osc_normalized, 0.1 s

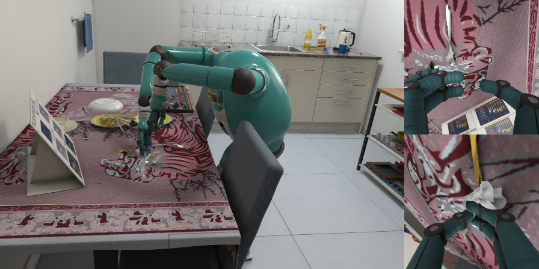R 533 164 23, 14 58 -81, -58 -61 -54, 0, tips 0 -5 145, 12 1 146, -12 3 148. L 515 309 184, 14 2 -99, 51 86 9, 21, tips 0 20 130, 12 -18 130, -12 -18 130. Base. Camera 744 1532 690, -30 -87 -38, -95 31 6

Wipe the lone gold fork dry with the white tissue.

[0.052, -0.039, -0.007, 0.030, 0.043, -0.008, 1.00, 0.000, 0.000, 0.000, 0.000, 0.000, 0.000, 0.000, 0.000, 0.000, 0.000, 0.000, 0.000, 0.000, 0.000, 0.000, 0.66, 0.000, 0.000, 0.000, 0.000, 0.000, 0.000, 0.000, 0.000, 0.000, 0.000, 0.000, 0.000]
